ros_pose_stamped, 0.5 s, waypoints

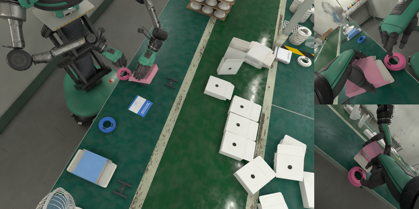R 400 19 76, 18 8 -98, 86 47 20, 23, tips 15 21 125, 15 73 125, 6 44 74, -10 40 66, -22 39 59. L 513 69 90, -11 -13 -99, -24 97 -9, 96, tips 11 16 121, 21 -103 125, 4 -109 124, -12 -110 121, -27 -106 101. Base. Camera 1061 -484 1039, -30 41 -86, 74 67 6
right_pose: {position: {x: 0.4001, y: 0.0185, z: 0.0759}, orientation: {x: 0.507, y: 0.856, z: 0.082, w: 0.058}}
right_gripper: {position: 0.0227}
right_thumb: {thumb_x: 0.0149, thumb_y: 0.0206, thumb_z: 0.1246}
right_index: {index_x: 0.0152, index_y: 0.0728, index_z: 0.1252}
right_middle: {middle_x: 0.0064, middle_y: 0.0437, middle_z: 0.0740}
right_ring: {ring_x: -0.0098, ring_y: 0.0401, ring_z: 0.0659}
right_little: {little_x: -0.0218, little_y: 0.0391, little_z: 0.0593}
left_pose: {position: {x: 0.5131, y: 0.0692, z: 0.0905}, orientation: {x: 0.120, y: -0.989, z: 0.056, w: 0.063}}
left_gripper: {position: 0.0960}
left_thumb: {thumb_x: 0.0106, thumb_y: 0.0158, thumb_z: 0.1211}
left_index: {index_x: 0.0211, index_y: -0.1030, index_z: 0.1251}
left_middle: {middle_x: 0.0040, middle_y: -0.1093, middle_z: 0.1242}
left_ring: {ring_x: -0.0122, ring_y: -0.1101, ring_z: 0.1207}
left_little: {little_x: -0.0268, little_y: -0.1062, little_z: 0.1008}
base: {forward: 0.0000, left: 0.0000, turn_left: 0.000}

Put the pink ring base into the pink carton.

right_pose: {position: {x: 0.3954, y: 0.0094, z: 0.0677}, orientation: {x: 0.499, y: 0.867, z: 0.002, w: 0.002}}
right_gripper: {position: 0.0222}
right_thumb: {thumb_x: 0.0151, thumb_y: 0.0207, thumb_z: 0.1246}
right_index: {index_x: 0.0146, index_y: 0.0730, index_z: 0.1254}
right_middle: {middle_x: 0.0063, middle_y: 0.0437, middle_z: 0.0741}
right_ring: {ring_x: -0.0099, ring_y: 0.0401, ring_z: 0.0652}
right_little: {little_x: -0.0216, little_y: 0.0390, little_z: 0.0593}
left_pose: {position: {x: 0.5131, y: 0.0693, z: 0.0905}, orientation: {x: 0.120, y: -0.989, z: 0.056, w: 0.063}}
left_gripper: {position: 0.0895}
left_thumb: {thumb_x: 0.0086, thumb_y: 0.0060, thumb_z: 0.1230}
left_index: {index_x: 0.0210, index_y: -0.1028, index_z: 0.1252}
left_middle: {middle_x: 0.0041, middle_y: -0.1040, middle_z: 0.1254}
left_ring: {ring_x: -0.0109, ring_y: -0.1037, ring_z: 0.1226}
left_little: {little_x: -0.0285, little_y: -0.1063, little_z: 0.1009}
base: {forward: -0.0001, left: 0.0000, turn_left: 0.000}
